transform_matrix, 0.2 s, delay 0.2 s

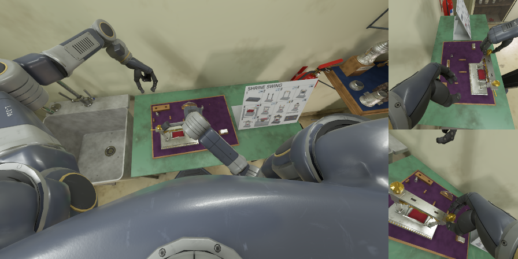R 367 -29 254, 1 0 -100, 100 -4 1, 25, tips 14 25 124, 25 65 126, 6 66 126, -10 43 56, -22 42 51. L 530 146 332, -51 10 -86, -34 89 30, 32, tips 15 -23 124, 23 -70 126, 7 -70 125, -10 -40 66, -22 -39 60. Base. Head -9 67. Camera 91 -8 824, 38 -6 -92, -15 -99 0
right matrix: 0.040 0.999 0.009 0.367 0.999 -0.040 0.001 -0.029 0.001 0.009 -1.000 0.254; gripper: 0.025; thumb: 0.014 0.025 0.124; index: 0.025 0.065 0.126; middle: 0.006 0.066 0.126; ring: -0.010 0.043 0.056; little: -0.022 0.042 0.051
left matrix: -0.791 -0.342 -0.508 0.530 -0.447 0.889 0.097 0.146 0.419 0.304 -0.856 0.332; gripper: 0.032; thumb: 0.015 -0.023 0.124; index: 0.023 -0.070 0.126; middle: 0.007 -0.070 0.125; ring: -0.010 -0.040 0.066; little: -0.022 -0.039 0.060
base: 0.000 0.000 0.000
head: -0.154 1.174

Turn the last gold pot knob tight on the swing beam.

right matrix: -0.416 0.909 0.008 0.368 0.909 0.416 0.001 -0.028 -0.002 0.008 -1.000 0.254; gripper: 0.031; thumb: 0.015 0.023 0.124; index: 0.024 0.069 0.126; middle: 0.006 0.070 0.125; ring: -0.010 0.041 0.065; little: -0.022 0.039 0.058
left matrix: -0.791 -0.342 -0.508 0.530 -0.447 0.889 0.098 0.146 0.418 0.305 -0.856 0.332; thumb: 0.015 -0.022 0.124; ring: -0.010 -0.041 0.066
head: -0.154 1.173
